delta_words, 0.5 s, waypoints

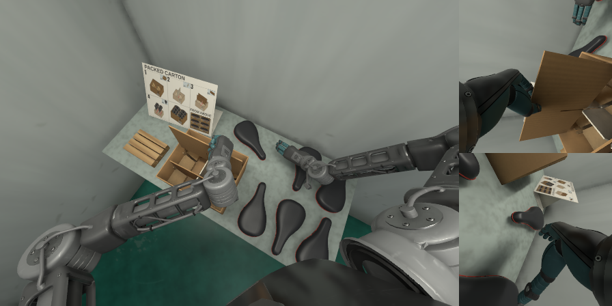R 304 774 316, 31 78 54, -87 0 50, 96, tips 15 -26 115, 21 120 115, 4 120 117, -13 121 113. L -60 549 240, -55 73 41, -54 7 -84, 0, tips 14 -39 124, 21 -54 126, 3 -54 125, -10 -40 66. Base. Head -30 68. Camera 896, 0 93 38, 100 0 0

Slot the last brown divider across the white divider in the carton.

R right 0t500499500i500500501m500500500r500500500 L left 4 down 109 tipnear 1 tipright 1 close 1t500494498i500502499m500503499r500500499 E499500
